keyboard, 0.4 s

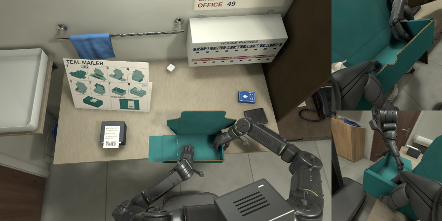R 275 1228 297, 2 93 -37, -100 0 -4, 3, tips 17 31 103, 16 47 104, 4 47 103, -11 47 101, -24 49 92. L 119 1246 242, 11 99 -10, -17 -8 -98, 81, tips 14 32 89, 17 -110 90, 3 -113 90, -11 -111 88, -26 -105 70. Base. Camera 2052, -1 92 39, 100 1 0

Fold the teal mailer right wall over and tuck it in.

R> f2 x3 thumb -1 -9 8 index 0 6 3 middle 0 3 2 ring 1 2 1 L> thumb -5 -1 0 middle 0 2 -1
